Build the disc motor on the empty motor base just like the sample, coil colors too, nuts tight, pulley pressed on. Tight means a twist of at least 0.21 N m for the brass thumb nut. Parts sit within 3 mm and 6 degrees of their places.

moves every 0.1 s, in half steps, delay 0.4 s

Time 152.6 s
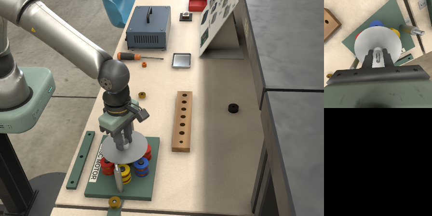C539 R466674419500600500441500419026e392576454

R500510500
R500508500
R500508500
R500508500
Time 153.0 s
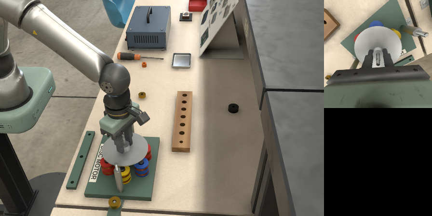C539 R466677419500600500441500419026e393576453

R500506500
hold
hold
R500502500500500500510
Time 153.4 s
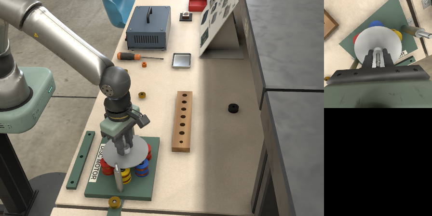C539 R466679419500600500441500419026e394577453

R500502500500500500509
hold
hold
R500488500
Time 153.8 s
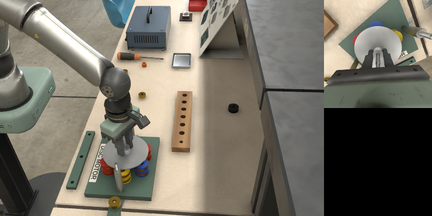C539 R466680419500600500441500419026e394577453

R500470500
R498446501
R500424500
R497410507e474476519
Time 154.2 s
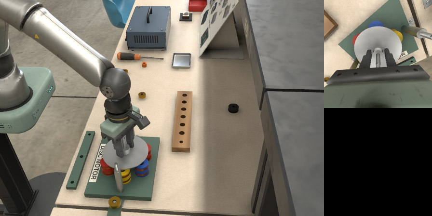C539 R466680419500600500441500419035e394577453

R494402516
R489404530
R486416549
R477436568500500500503
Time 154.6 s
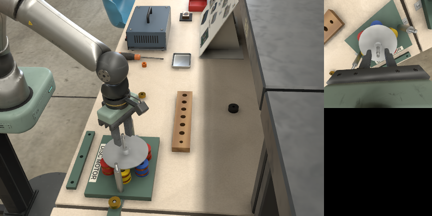C539 R466666419500600500441500419035e391574456

R472462584499500498500
R468486597
R467506598
R467520595500500500500
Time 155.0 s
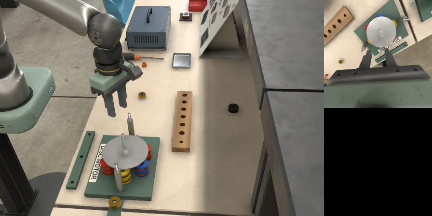C539 R463646427501600499441500419036e384567464

R470528595
R476532596499500498500
R482534594
R487536595
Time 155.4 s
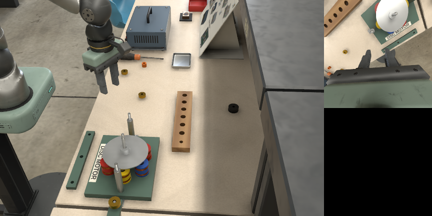C539 R456645448501600499441500419038e375559478

R494538598502500499500
R500536599500500497500
R506536597
R513536597499500498500
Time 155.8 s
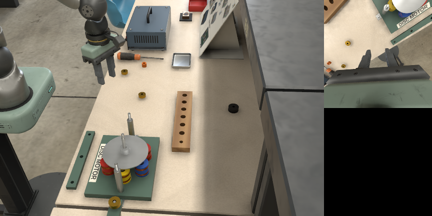C539 R451652469502600497441499419038e369556488

R517536596e536510492
R518536598
R523536594499500498500
R527536596
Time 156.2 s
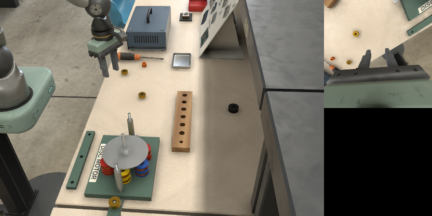C539 R451660491504600497441500419038e370556492

R529536595500500497500
R531536591
R534536592
R537536592499500498500
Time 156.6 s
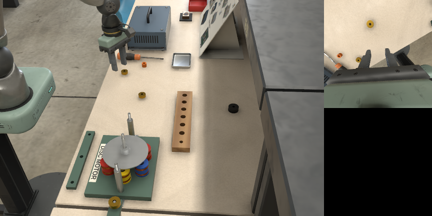C539 R456668513505600496441499419038e380558491

R538536591
R538536591500500497500e567544538
R540538587500500497500e564546541
R534538574e554544540
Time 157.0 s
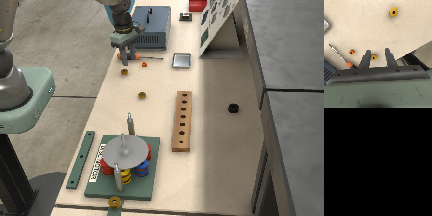C539 R463676533505600496441500419038e396564495

R523538550
R512528523
R506512508
R500502503
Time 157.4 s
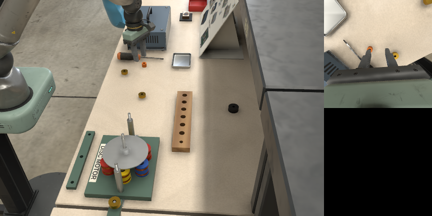C539 R472685553506600495441500419038e411574504

hold
hold
R500518500
R500534500
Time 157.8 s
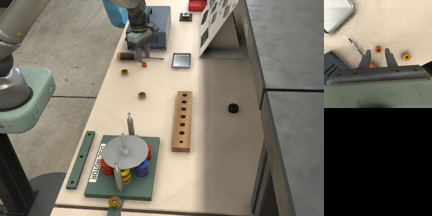C539 R474689558507600495441500419038e417580508

R500534500
R500524497499500498500
R500514497
R500506500
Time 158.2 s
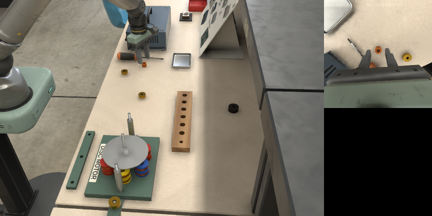C539 R474692558507600495441500419038e417580509

hold
R500500500500500500462
hold
hold
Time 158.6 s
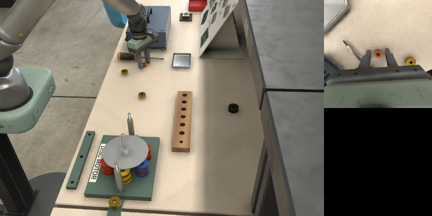C539 R474697557507600495441500419038e419582510

hold
hold
hold
R500478497
R499456488
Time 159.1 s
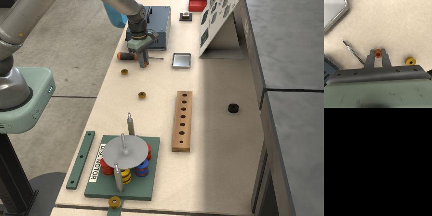C539 R474697557507600495441500419017e419582510

R496446461
R497444431
R494452409e460464440
R494464399
R495470393
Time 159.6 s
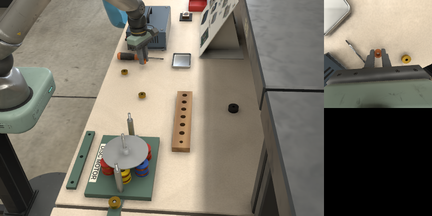C539 R474691555508600495441500419017e417580509

R495472393
R495474393
R495474393
R493474394
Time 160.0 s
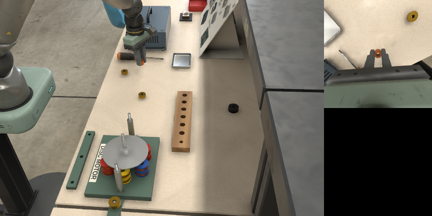C539 R473681535508600495441500419017e408572497

R493474394e463486462
R495474393
R495474393
R495474393
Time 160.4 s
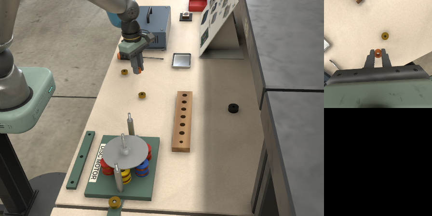C539 R471675511507600495441500419017e398566488

R495472393
R495472393
R493474394
R495474393e484504464
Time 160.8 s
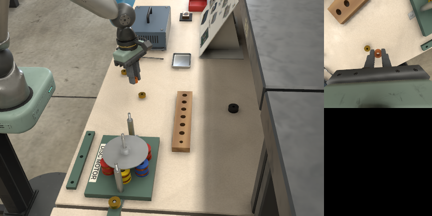C539 R470669488507600495441500419017e390563481

R495474393
R495474393
R493474394
R493476391
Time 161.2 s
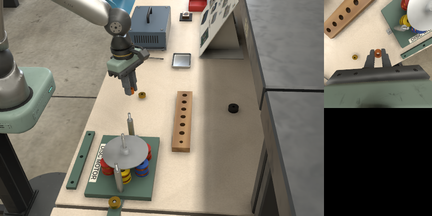C539 R468663464507600495441500419017e385563475

R495482393
R496496405
R495512417e505524455
R499524447
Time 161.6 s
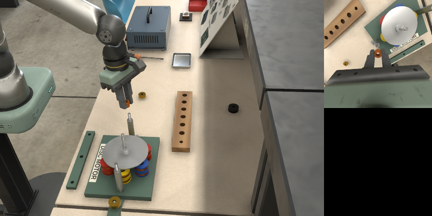C539 R467657440507600495441500419017e382564468

R500528476
R500518493
hold
hold
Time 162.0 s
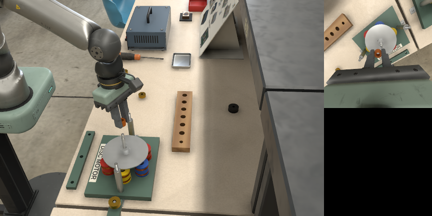C539 R466657420507600495441500419017e383569458

hold
hold
R500504503
R500508503
R500510500
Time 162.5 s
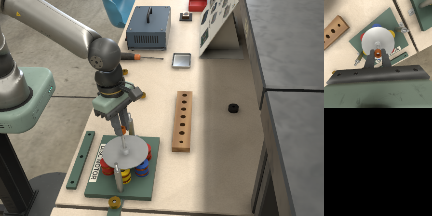C539 R466661418507600495441500419017e384571456

R500512500
R500512500
R500510500
R500510500
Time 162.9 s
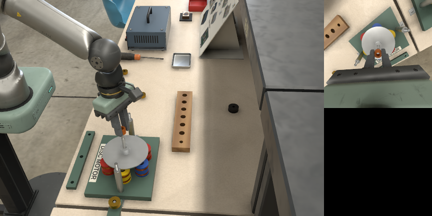C539 R466662419507600495441500419017e384571456

R500510500
R500510500
R500510500
R500510500
